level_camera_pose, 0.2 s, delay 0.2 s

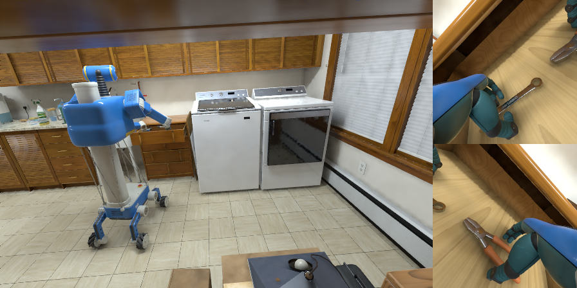R -604 640 2048, 1 100 0, 0 0 100, 72, tips 15 3 124, 21 90 126, 4 91 125. L -837 660 2035, 2 100 -2, 10 -2 -99, 21, tips 16 -22 106, 17 -72 108, 6 -43 74. Base. Camera 1281, -2 35 93, 100 6 0
R349660762501600500500500600072t500500500i500500500m500500500 L291665759502600498510498401021t500500500i500500500m500500500 B500500500

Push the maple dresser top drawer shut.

R349659762501600500500500600072t500499500 L291664759502600498510498401020m500500499
